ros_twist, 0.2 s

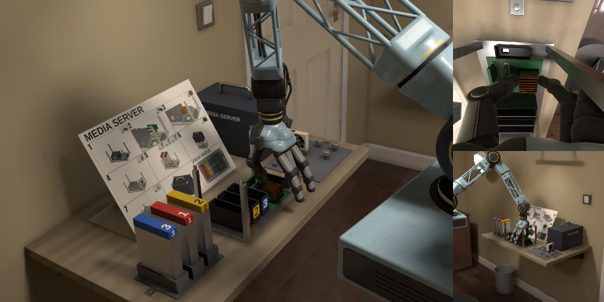R 636 -134 54, -4 4 -100, -98 -17 3, 34, tips 0 -29 175, 30 95 176, 0 28 178, -30 95 176. Base. Camera -202 776 796, 66 -59 -46, -70 -71 -8

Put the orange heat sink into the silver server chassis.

twist: {linear: {x: 0.000, y: 0.000, z: 0.000}, angular: {x: 0.00, y: 0.00, z: 0.00}}
gripper: {position: 0.034}
thumb: {thumb_x: 0.000, thumb_y: -0.011, thumb_z: 0.000}
index: {index_x: 0.000, index_y: 0.000, index_z: 0.000}
middle: {middle_x: 0.000, middle_y: 0.009, middle_z: -0.002}
ring: {ring_x: 0.000, ring_y: 0.000, ring_z: 0.000}
cmd_vel: {linear: {x: 0.000, y: 0.000}, angular: {z: 0.00}}
